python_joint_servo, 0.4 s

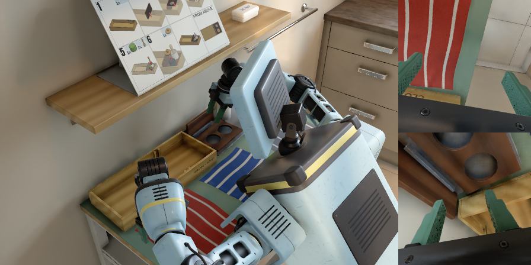R joints 135 33 -68 92 93 -93 -11, 601 -116 122, 21 30 -93, -94 33 -11, 54. L joints 68 119 -2 127 128 -96 31, 328 407 144, 0 0 -100, 0 100 0, 110. Torso joints 193. Base. Camera -298 854 1052, 57 -56 -61, -72 -69 -4
right.servo_j([2.351, 0.571, -1.185, 1.609, 1.624, -1.624, -0.194])
right.gripper.move(0.054)
left.servo_j([1.182, 2.075, -0.030, 2.217, 2.230, -1.671, 0.545])
left.gripper.move(0.110)
torso.move(0.193)
base.move(0.000, 0.000, 0.000)

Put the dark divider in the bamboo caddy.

right.servo_j([2.333, 0.519, -1.183, 1.423, 1.637, -1.652, -0.572])
right.gripper.move(0.051)
left.servo_j([1.182, 2.075, -0.031, 2.217, 2.229, -1.671, 0.545])
